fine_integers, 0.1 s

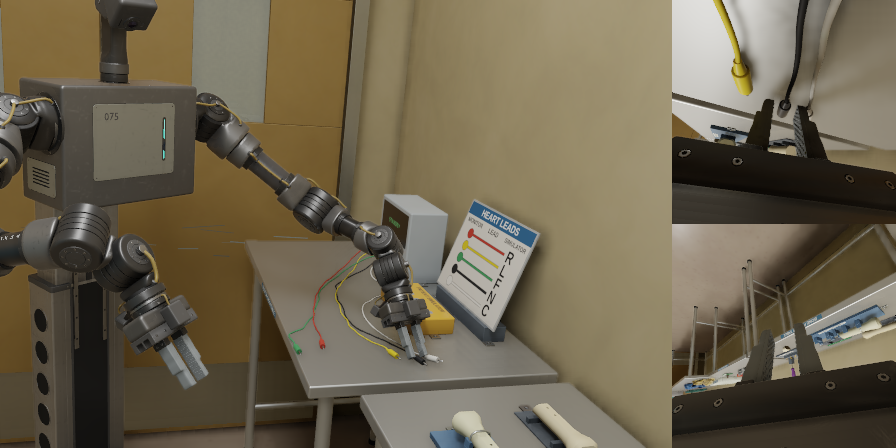R 682 -280 173, 62 18 -76, -28 96 0, 24. L 725 351 19, 61 -25 -75, 38 93 0, 24. Base. Camera 1401 -898 688, -58 77 -26, 78 62 9
68182,-28005,17328,-3447,24191,1298,2404,72488,35125,1922,4652,23805,-1817,2424,0,0,0

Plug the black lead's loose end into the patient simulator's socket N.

68148,-27986,17361,-3450,24187,1301,2404,72875,34938,1217,4491,23809,-1767,2425,-1,0,1
